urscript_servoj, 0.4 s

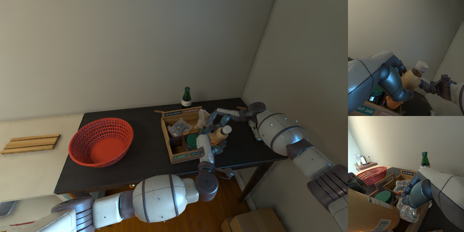R joints 63 28 -53 51 118 -66 -37, 783 -104 889, -40 59 -70, 71 68 17, 0, tips 20 46 154, 31 62 155, 6 71 154. L joints 40 20 -71 104 -60 -69 147, 655 -121 973, 80 -55 -25, -60 -67 -44, 49, tips 20 -17 153, 29 -87 155, 6 -85 154. Torso joints 547. Base. Head 8 42. Camera 140 11 1533, 74 10 -67, 14 -99 0
servoj([1.1012, 0.4808, -0.9189, 0.8913, 2.0570, -1.1588, -0.6457]) # right
rq_move(255) # right
set_thumb([0.020, 0.046, 0.154]) # right
set_index([0.031, 0.062, 0.155]) # right
set_middle([0.006, 0.071, 0.154]) # right
servoj([0.6940, 0.3530, -1.2349, 1.8160, -1.0439, -1.2032, 2.5639]) # left
rq_move(150) # left
set_thumb([0.020, -0.017, 0.153]) # left
set_index([0.029, -0.087, 0.155]) # left
set_middle([0.006, -0.085, 0.154]) # left
set_torso([0.547])
set_base([0.000, 0.000, 0.0000])
set_head([0.1400, 0.7319])

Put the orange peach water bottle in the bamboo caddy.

servoj([1.1010, 0.4799, -0.9192, 0.8898, 2.0569, -1.1588, -0.6469]) # right
set_thumb([0.022, 0.056, 0.151]) # right
set_index([0.030, 0.055, 0.153]) # right
set_middle([0.006, 0.070, 0.153]) # right
servoj([0.6928, 0.3474, -1.2284, 1.7838, -1.0481, -1.1849, 2.5928]) # left
rq_move(182) # left
set_thumb([0.023, -0.042, 0.149]) # left
set_index([0.029, -0.071, 0.151]) # left
set_middle([0.006, -0.081, 0.153]) # left
set_base([0.000, 0.000, 0.0001])
